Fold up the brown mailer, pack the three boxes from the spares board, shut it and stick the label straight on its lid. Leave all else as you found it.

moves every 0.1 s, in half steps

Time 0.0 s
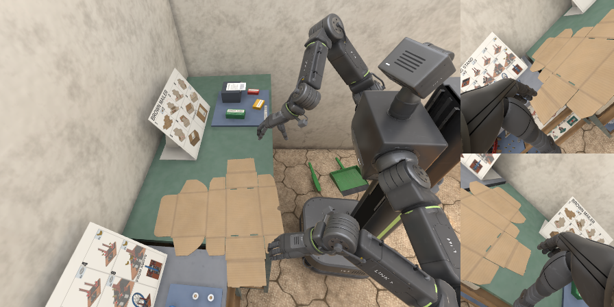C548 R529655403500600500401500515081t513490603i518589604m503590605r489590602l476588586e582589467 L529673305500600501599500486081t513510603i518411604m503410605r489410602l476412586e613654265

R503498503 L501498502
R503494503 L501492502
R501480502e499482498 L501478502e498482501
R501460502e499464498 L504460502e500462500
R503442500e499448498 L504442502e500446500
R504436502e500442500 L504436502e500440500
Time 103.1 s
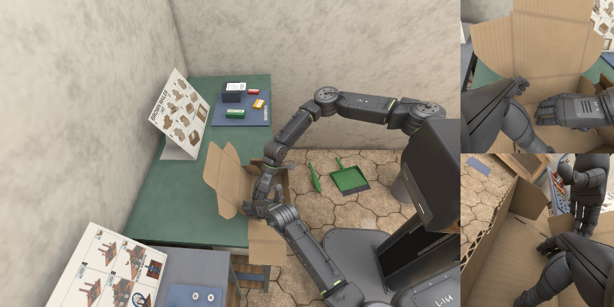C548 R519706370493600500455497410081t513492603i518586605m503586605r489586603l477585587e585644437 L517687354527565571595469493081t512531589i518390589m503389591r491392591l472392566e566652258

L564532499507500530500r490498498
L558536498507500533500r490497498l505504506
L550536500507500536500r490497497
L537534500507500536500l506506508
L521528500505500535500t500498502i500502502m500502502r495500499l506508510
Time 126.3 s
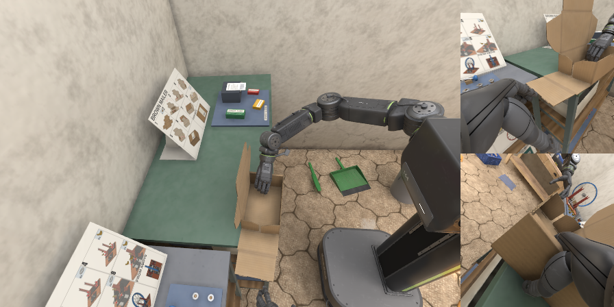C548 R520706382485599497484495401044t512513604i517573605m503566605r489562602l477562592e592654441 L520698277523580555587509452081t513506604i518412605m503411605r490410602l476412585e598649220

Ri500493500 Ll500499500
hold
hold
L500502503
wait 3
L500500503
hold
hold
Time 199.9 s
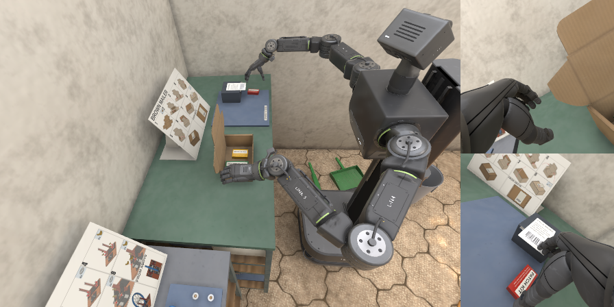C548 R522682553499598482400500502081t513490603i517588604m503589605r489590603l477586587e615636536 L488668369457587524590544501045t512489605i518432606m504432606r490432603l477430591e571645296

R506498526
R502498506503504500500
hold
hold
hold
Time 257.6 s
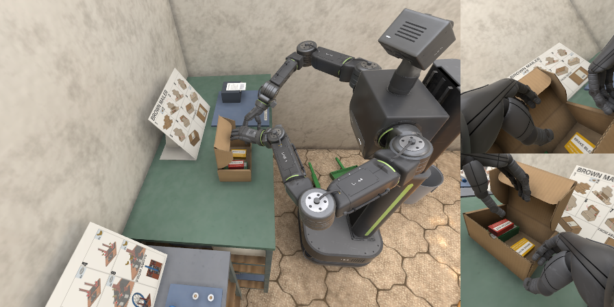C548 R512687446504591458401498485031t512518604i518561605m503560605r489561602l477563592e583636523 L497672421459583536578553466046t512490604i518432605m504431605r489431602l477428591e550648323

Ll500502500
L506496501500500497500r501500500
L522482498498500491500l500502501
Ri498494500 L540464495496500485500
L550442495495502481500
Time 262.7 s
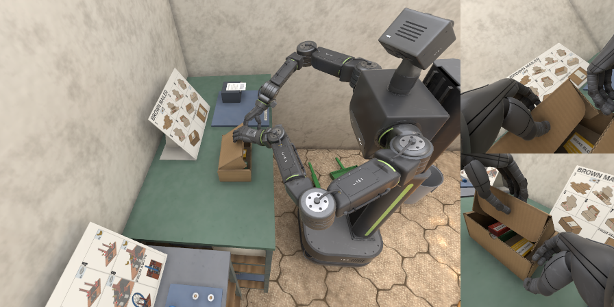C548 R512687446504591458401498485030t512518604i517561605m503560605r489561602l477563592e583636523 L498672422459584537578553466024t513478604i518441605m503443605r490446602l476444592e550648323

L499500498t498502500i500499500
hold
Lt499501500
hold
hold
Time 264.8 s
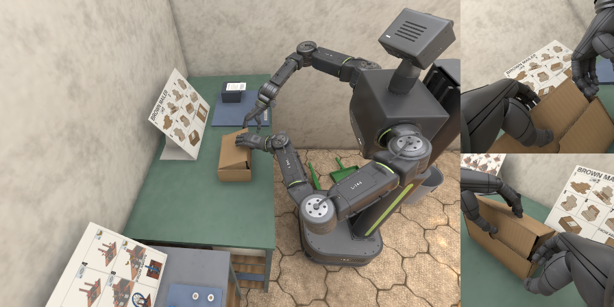C548 R512687446505591458401498485030t512518604i518560605m503560605r489561602l477563592e583636523 L502681421459583537578553466046t512491604i518432605m503432605r489431602l477431592e552654322

L506498492486496486500e488468505
L511500488478494477500i500506500m500502500r500503500e482450510
Ri498496501 L513502487473494471500m500503500r500502499l500502500
R507508502 L514508488474496469500r500502499
R506496508 L515518493477498470500t499495499i499506499m500502500l500503500
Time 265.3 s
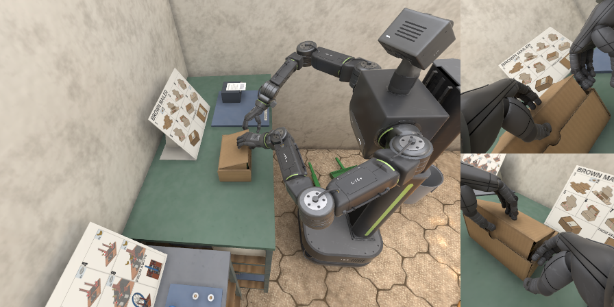C548 R512687446505591458401498485030t512518604i518560606m503560605r489561602l477563592e583636523 L504681419469592525585538463034t514481604i518435606m503434605r490437602l477436592e549647324

R507482520 L513526497484500474500t499507501i500499500m500500501r500496500l500495500
R506466542502502496500 L512532498489500481500t499508501i500497500m500499501
R506450563i500498499 L510530499t500509501i500495500m500498500r500495500l500494500
R508442582i501502499 L510528499498500494500t500505500i500497500m500497500
R508450575i502504499 L507524499
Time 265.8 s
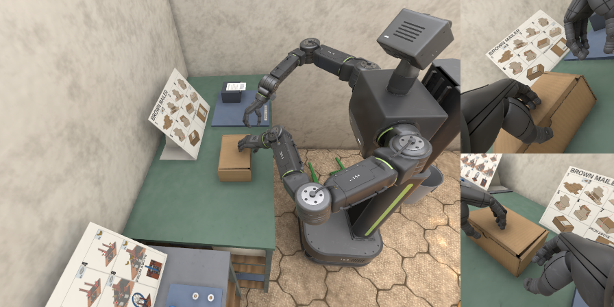C548 R513681454506591459401500486029t512518604i517557605m503560605r489561602l477563592e589634527 L506687418481597518589525461043t513488605i518432605m503432605r490433602l477431592e548646326

R505466553
hold
hold
Lm501501500
hold
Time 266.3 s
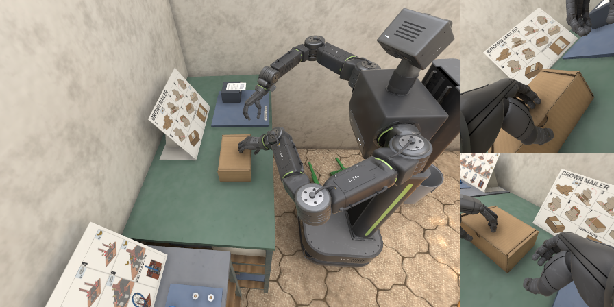C548 R513677461506591459401500486031t512518604i518561605m503560605r489561602l477563592e593633529 L506689418481597518589524461045t513489604i518432605m504431605r490432602l477430592e548647326

hold
R501500502498500501500 Lm500502500
R492500512497504505500
R474502535493508516500
R456504566487516529500
R439504605483524545500
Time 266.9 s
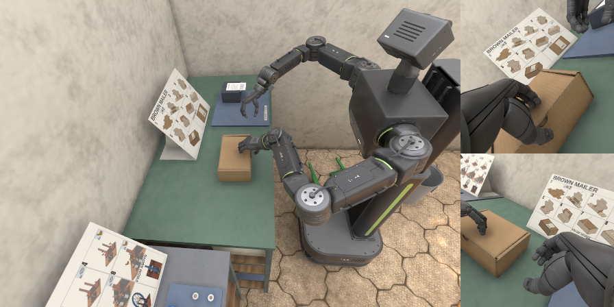C548 R509677467496589455401491490031t512518604i518561605m503560605r489561602l477563592e595634530 L506689418481597518589524461045t513489604i518432605m504431605r490432602l477430592e548647326

R439504648485530560500e567522527 Lm500502500
R448502690491534573500e581520529
R474500722498534582500
R510494742509530586500 Lm500503500
R549488746519524585500
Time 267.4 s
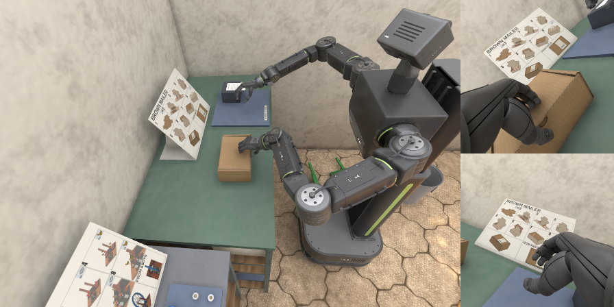C548 R500677504447574457416446510031t512518604i518561605m503561605r489561602l477563592e611638535 L506689418481597518589524461045t513489604i518432605m503432605r490432602l477430592e548647326

R587482735531516581500
R615478709537510573500
R630476671541502562500
R627476631538498549500
R612480594534496537500
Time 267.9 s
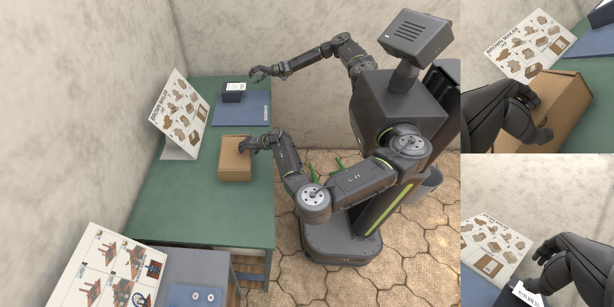C548 R520672540418552476447415497031t512518604i518561605m503561605r489561602l477563592e630636537 L506689419481597518589524461044t513489604i518432605m504433605r490432602l477430592e548647326

R584484560523494525500
R553490532
R527494514
hold
Lm499501501
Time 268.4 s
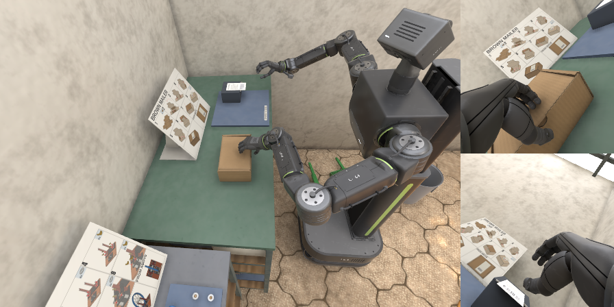C548 R529671546415547478454412489031t512518604i518561605m503561605r489561602l477563592e635634537 L506689419481597518589524461044t513489604i518432605m504433605r490432602l477430592e548647326

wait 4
Lm500500499
R499498496
hold
hold
Lm500500501
hold
Lm500499501
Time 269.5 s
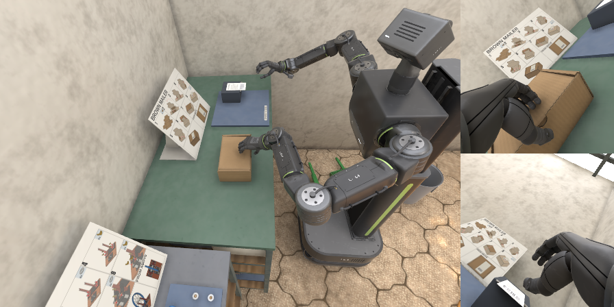C548 R529671546415547478454412489031t512518604i518561605m503561605r489561602l477563592e635635537 L506689418481597518589524461044t513489604i518432605m503433605r490432602l477430592e548647326

hold
R496504498501500502500 Lm500499500
R479528500501500504500
R460552499499500506500t500502500i500498500m500499500r500498500l500498500
R445572499498500507500t501508499i500497500m500498500
R438576500498500507500t500501500i500501500m500499500r500499500l500502500
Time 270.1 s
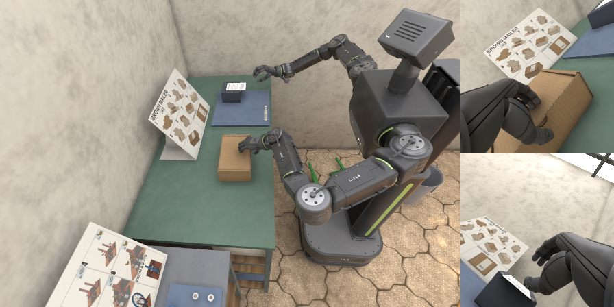C548 R523678546414545477457411489025t513521604i518559605m503559605r489560602l477561592e628638537 L506689418481597518589524461044t513489604i518432605m503433605r490432602l477430592e548647326

R435566500t501506499i500498500m500498500l500500499
R436552499499502506500t501515496i499492499m500495499r500498500l500497500
R442534499t500501500i500498500m500498500l500499500
R446520498t500507498i500496499m500497499l500497500
R451508497t499492503i500502501m500501501r500499500
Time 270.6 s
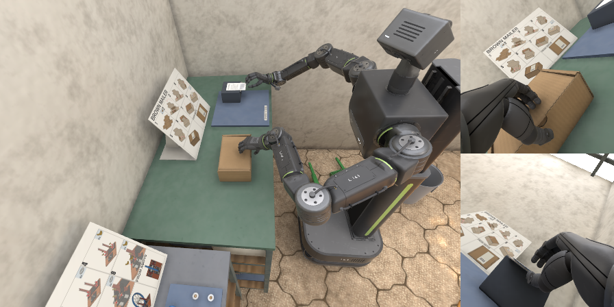C548 R511687547412542477459409489014t513528603i518555604m503556605r489558602l477560592e613647535 L506689418481597518589524461044t513489604i518432605m503433605r490432602l477430592e548647326

R458502496t500494502 Lm500498501
R471500496
Rt500497500
hold
hold
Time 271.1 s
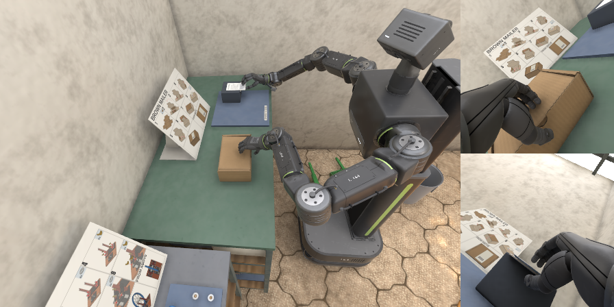C548 R506687546412542477459409490022t513522604i517556605m503557606r489557602l477559592e608650533 L506689418481597518589524461045t513489604i518432605m503432605r490432602l477430592e548647326

hold
Rt500501500i500498500m500498500r500499500
Rt500505500i500494500m500494500r500495500l499495500 Lm500499500
hold
Ri500494500m500494500r500495500l500495500
Rt500504500i500494500m500494500r500495500l500495500
Rt500504500i500494500m500494500r500495500l500495500
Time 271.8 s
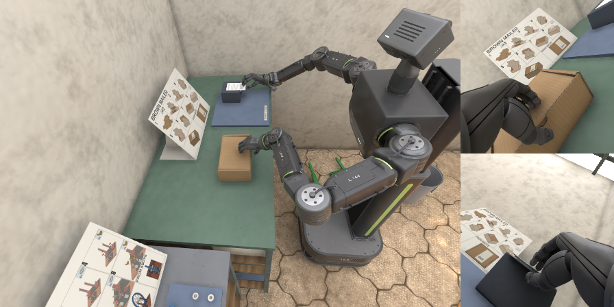C548 R506687546412542477459409490010t513527604i517549606m503550606r489551602l477553592e608650533 L506689418481597518589524461045t513489604i518432605m503432605r490432602l477430592e548647326

Ri500494499m500494499r500495500l500495500
Rt500504500i500494499m500494499r500495500l500495500
Rt500504500i500499499m500499499r500495500l500495500
Rt500504500r500495500l500495500
Rt500505500
